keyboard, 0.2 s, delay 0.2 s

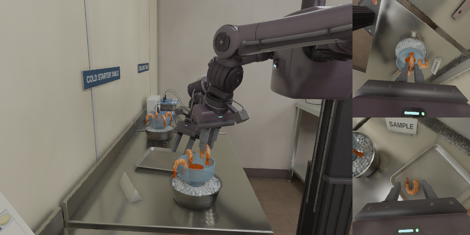R 21 369 876, -37 86 -34, -68 0 73, 57. L 88 236 611, -13 95 28, -91 -1 -40, 15. Base. Camera 435, 0 25 97, 100 -2 0

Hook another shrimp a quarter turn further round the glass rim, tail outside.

R> d1 f6 L> d1 f9 x1
